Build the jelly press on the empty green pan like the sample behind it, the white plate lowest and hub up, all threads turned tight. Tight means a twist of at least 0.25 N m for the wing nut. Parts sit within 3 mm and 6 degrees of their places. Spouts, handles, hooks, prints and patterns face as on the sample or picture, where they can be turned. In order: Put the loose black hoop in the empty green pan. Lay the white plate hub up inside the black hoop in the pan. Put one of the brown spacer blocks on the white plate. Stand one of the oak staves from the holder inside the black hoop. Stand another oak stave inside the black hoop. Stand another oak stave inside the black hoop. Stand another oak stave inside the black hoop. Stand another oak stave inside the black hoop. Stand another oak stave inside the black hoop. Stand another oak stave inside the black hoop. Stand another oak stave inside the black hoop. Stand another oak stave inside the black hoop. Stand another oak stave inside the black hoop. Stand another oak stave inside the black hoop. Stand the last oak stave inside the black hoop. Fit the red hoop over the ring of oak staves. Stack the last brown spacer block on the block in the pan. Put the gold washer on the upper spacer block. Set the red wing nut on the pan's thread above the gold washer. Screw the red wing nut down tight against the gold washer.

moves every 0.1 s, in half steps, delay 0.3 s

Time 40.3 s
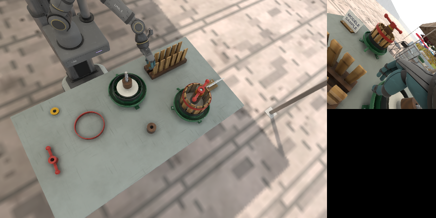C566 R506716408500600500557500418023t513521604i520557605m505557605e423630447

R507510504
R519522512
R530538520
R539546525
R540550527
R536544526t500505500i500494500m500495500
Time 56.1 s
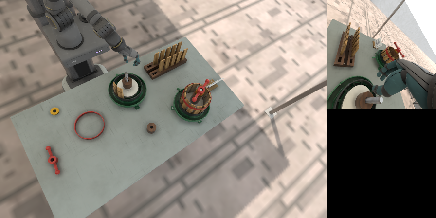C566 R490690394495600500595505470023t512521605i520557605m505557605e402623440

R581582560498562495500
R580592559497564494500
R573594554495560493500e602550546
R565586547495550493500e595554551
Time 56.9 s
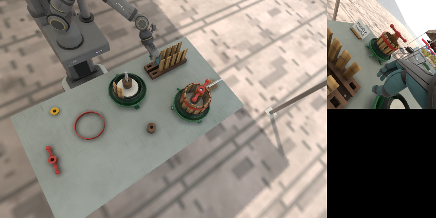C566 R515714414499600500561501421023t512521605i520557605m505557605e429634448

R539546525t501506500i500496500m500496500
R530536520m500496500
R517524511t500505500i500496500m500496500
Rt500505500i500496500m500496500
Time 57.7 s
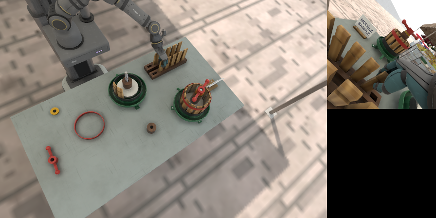C566 R526728421500600500557500418010t513529605i520552605m505551605e440644452

R499490497t501515494i499495498m500496497
R499476497t501516494i499494497m500494496
R497452496500498500500i499493498m500492497
R494426495502494501500t501514495i499492497
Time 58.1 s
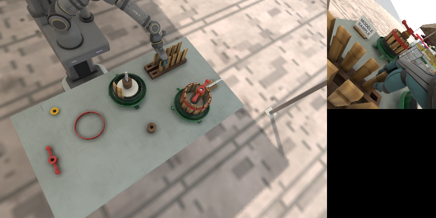C566 R526728422500600500557500418008t513530605i520551605m505550606e440644452

R474412480504482502500m499492497
R443410457507466504500
R408418434508450506500
R384428424508444506500
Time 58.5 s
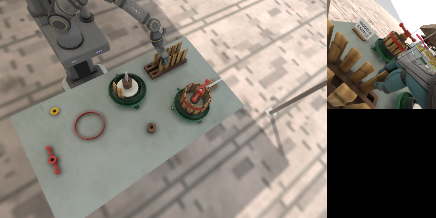C566 R525718421500600501560501420007t513531604i520550605m506550605e436639450

R371438422506442505500
R367446426503446504500
R364450432501448503500
R365452439500452500500
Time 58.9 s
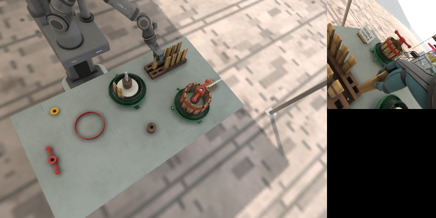C566 R511707411497600504578505438007t513531604i520550605m505550605e417627441

R363456438500452500500
R361458434499450497500
R367472422498448495500
R377492407499446493500
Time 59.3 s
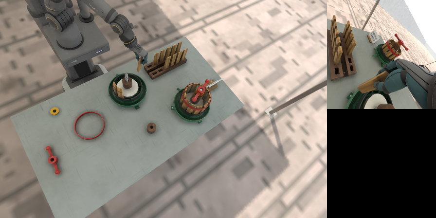C566 R486697399495600503594506466007t513531604i520550605m505550605e399622441

R404516407500450491500
R432536422499458493500
R463540449498472495500
R482534475499484497500
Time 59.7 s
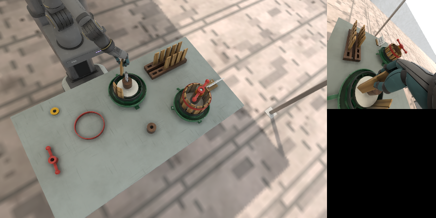C566 R467694387497600500600503492007t513531604i520550605m505550605e395621441

R494520490
hold
hold
hold
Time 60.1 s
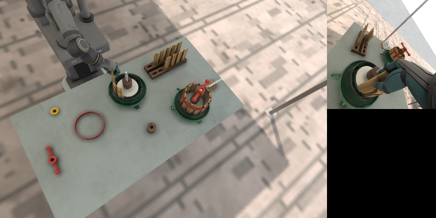C566 R460700379500600500600500508007t513531604i520550605m505550605e398623435

R500512496499498497500
R500526491498496495500
R498546490498496495500
R498560495498498495500
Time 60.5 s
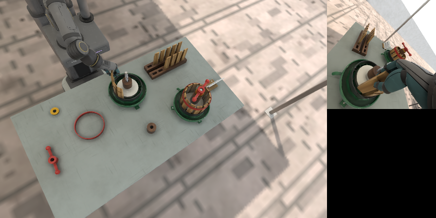C566 R460701379501600500600499508007t513531604i520550605m505550605e398623435

R499560497499500497500
R498552499
R500532500
R498516499
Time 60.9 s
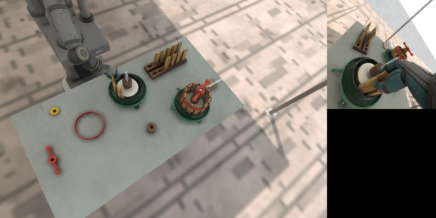C566 R460710378504600499599497510007t513531604i520550605m505550605e401624431

hold
hold
hold
R500512500t501511496i499495498m500494497
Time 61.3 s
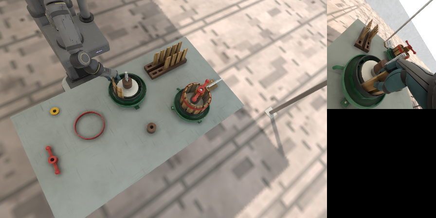C566 R460714378504600499599497510007t513531604i520550605m505550605e402625429

R500522500t500504499i500498499m500498499
R500524500t500499500i500501500m500501500
R501514498t500499500i500501500m500501500
Rt500498500i500502500m500502500
R498496499t500498500i500503500m500502500
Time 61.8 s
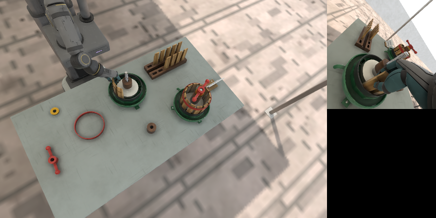C566 R460717378504600499599497510009t513529604i520551605m505551605e403625428

R498482499t500496500i500504500m500504500
R498462499i500502500m500502500
R500436500500502500500t500495500i500503500m500504500
R502416505501508503500
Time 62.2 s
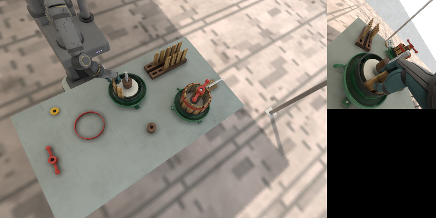C566 R460717378504600499599497510014t513527605i520554605m505553605e403625428

R504408536501524507500m500502500
R513416570503542511500
R545448595504556513500
R582482599505558512500
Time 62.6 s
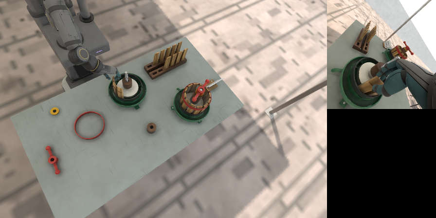C566 R460705379502600499600498506022t512522605i520557605m505557605e398623435

R608508587506556510500
R617520574505552507500
R610522566504548505500
R603524562502544501500
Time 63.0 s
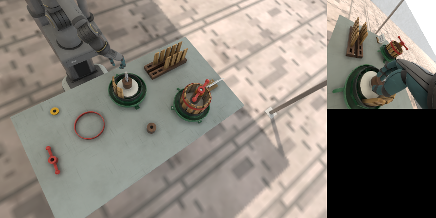C566 R471699395494600502597506475022t512522604i520557605m505557605e393621445

R594526562501542498500
R589530567500544496500
R583536575497548494500
R578542583493552492500
